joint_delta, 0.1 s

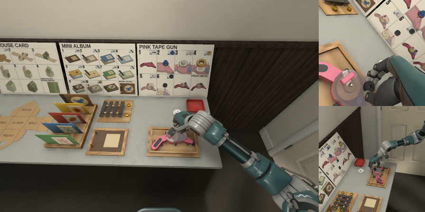R joints 20 40 -44 113 25 -66 31, 481 -99 52, -1 -1 -100, 94 34 -1, 17, tips 14 30 124, 25 60 126, 6 62 125, -10 40 59, -21 41 54. Torso joints 750. Base. Head 0 52. Camera 127 -4 685, 62 0 -79, 0 -100 0

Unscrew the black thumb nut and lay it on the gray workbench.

R584570429442763633194485t503526491i496485495m500488495r500501498l500500499 B500500500
